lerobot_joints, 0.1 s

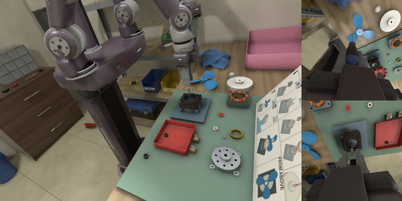R joints -26 25 30 97 1 28 26, 398 -21 168, 0 1 -100, -1 -100 -1, 24. L joints 11 -5 40 108 0 37 40, 352 243 256, 0 0 -100, 77 -63 0, 29. Torso joints 804. Base. Camera 584 -545 497, -49 66 -57, 87 43 -24
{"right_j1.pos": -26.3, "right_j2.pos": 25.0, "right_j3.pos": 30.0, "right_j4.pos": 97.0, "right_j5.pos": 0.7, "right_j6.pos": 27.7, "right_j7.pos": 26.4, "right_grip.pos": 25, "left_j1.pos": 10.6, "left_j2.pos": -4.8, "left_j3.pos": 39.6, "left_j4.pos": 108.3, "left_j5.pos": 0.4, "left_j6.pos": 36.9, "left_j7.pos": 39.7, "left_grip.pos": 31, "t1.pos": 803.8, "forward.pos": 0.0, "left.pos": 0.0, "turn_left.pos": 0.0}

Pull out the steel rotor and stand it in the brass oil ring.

{"right_j1.pos": -26.2, "right_j2.pos": 30.7, "right_j3.pos": 32.4, "right_j4.pos": 94.2, "right_j5.pos": 0.8, "right_j6.pos": 22.3, "right_j7.pos": 26.2, "right_grip.pos": 25, "left_j1.pos": 10.6, "left_j2.pos": -4.9, "left_j3.pos": 39.6, "left_j4.pos": 108.3, "left_j5.pos": 0.4, "left_j6.pos": 37.0, "left_j7.pos": 39.7, "left_grip.pos": 0, "t1.pos": 803.8, "forward.pos": 0.0, "left.pos": 0.2, "turn_left.pos": 0.0}
